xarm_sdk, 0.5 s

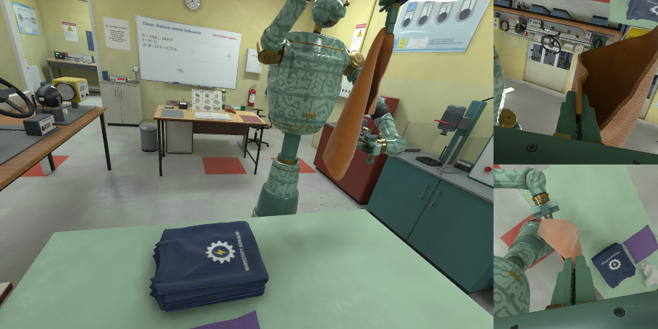R 420 37 1622, 18 1 -98, 92 -36 16, 3. L 384 54 1191, -27 -95 -12, 96 -27 -1, 3. Base. Camera 1136 -639 1459, -86 29 -41, 26 96 13
right.set_servo_cartesian([419.9, 37.3, 1622.1, 170.6, -4.1, 69.2])
right.set_gripper_position(21)
left.set_servo_cartesian([383.9, 54.1, 1191.5, -174.9, 83.1, 79.2])
left.set_gripper_position(24)
base.move(0.0, 0.0, 0.0)

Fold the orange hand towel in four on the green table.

right.set_servo_cartesian([417.3, 20.5, 1618.7, 172.5, -6.9, 49.1])
right.set_gripper_position(3)
left.set_servo_cartesian([378.0, 75.9, 1216.0, -177.0, 77.4, 79.8])
left.set_gripper_position(0)
